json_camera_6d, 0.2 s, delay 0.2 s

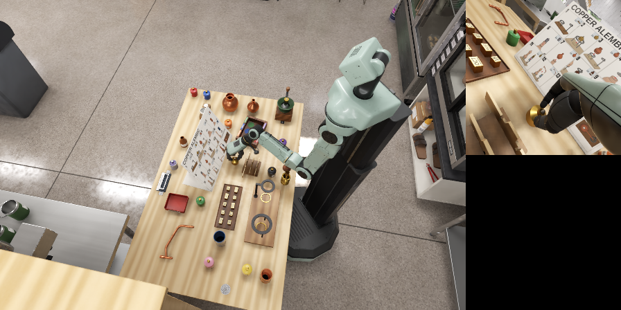R 12 22 1825, 1 51 86, -99 13 -6, 11, tips 20 35 149, 21 78 150, 8 53 90, -13 49 80. Base. Camera 1634, -3 -51 -86
{"arm": {"position": [0.012, 0.022, 1.825], "rotation": [0.142, 0.853, -0.502, -0.990, 0.127, -0.065], "gripper": 0.011, "thumb": [0.020, 0.035, 0.149], "index": [0.021, 0.078, 0.150], "middle": [0.008, 0.053, 0.090], "ring": [-0.013, 0.049, 0.080]}, "base": [0.000, 0.000, 0.000]}

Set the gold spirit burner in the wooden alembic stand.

{"arm": {"position": [0.012, 0.021, 1.825], "rotation": [0.142, 0.853, -0.503, -0.990, 0.126, -0.065], "gripper": 0.003, "thumb": [0.019, 0.041, 0.149], "index": [0.021, 0.072, 0.150], "middle": [0.008, 0.053, 0.090], "ring": [-0.013, 0.049, 0.080]}, "base": [0.000, 0.000, 0.000]}
